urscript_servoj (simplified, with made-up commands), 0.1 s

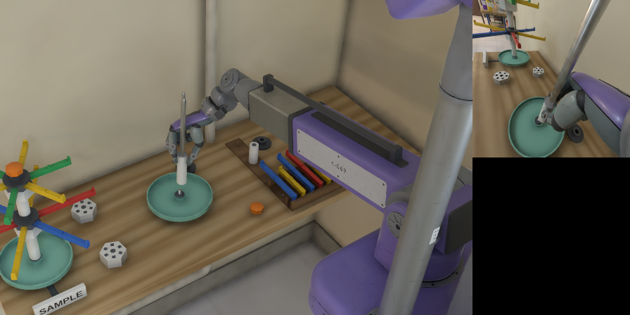R joints -1 80 136 44 -70 -46, 670 163 138, -29 30 -91, 72 69 0, 17, tips 15 30 122, 23 62 122, 7 63 123, -8 28 65, -17 31 57. Torso joints 660. Base. Camera -457 808 1297, 61 -44 -66, -56 -83 3
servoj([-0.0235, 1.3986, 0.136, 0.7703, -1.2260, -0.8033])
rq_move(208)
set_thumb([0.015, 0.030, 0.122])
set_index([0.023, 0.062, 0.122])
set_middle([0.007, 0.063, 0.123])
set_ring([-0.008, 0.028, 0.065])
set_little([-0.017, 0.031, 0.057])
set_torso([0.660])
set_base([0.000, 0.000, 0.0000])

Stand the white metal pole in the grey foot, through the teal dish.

servoj([-0.0405, 1.3842, 0.150, 0.7805, -1.2852, -0.8818])
rq_move(248)
set_thumb([0.018, 0.056, 0.110])
set_index([0.022, 0.050, 0.119])
set_middle([0.005, 0.050, 0.117])
set_little([-0.016, 0.031, 0.058])
